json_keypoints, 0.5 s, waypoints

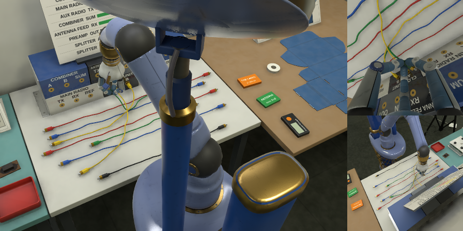R 560 64 119, 11 5 -99, 90 43 12, 6, tips 0 -11 144, 10 3 145, -10 3 145. Base. Camera -390 350 1024, 59 -34 -73, -49 -87 2
{"arm": {"points": [547.1, 57.8, 237.8, 548.2, 58.3, 117.1, 571.5, 69.4, 120.2], "thumb": [0.0, -11.5, 144.1], "index": [10.3, 3.4, 145.2], "middle": [-10.3, 2.9, 145.2]}, "base": [0.0, 0.0, 0.000]}

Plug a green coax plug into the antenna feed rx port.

{"arm": {"points": [586.5, 40.2, 249.4, 587.1, 39.2, 129.0, 606.9, 41.1, 130.7], "thumb": [0.0, -8.5, 143.1], "index": [0.3, 0.4, 140.2], "middle": [-0.3, -0.1, 140.2]}, "base": [0.4, -0.5, -0.001]}
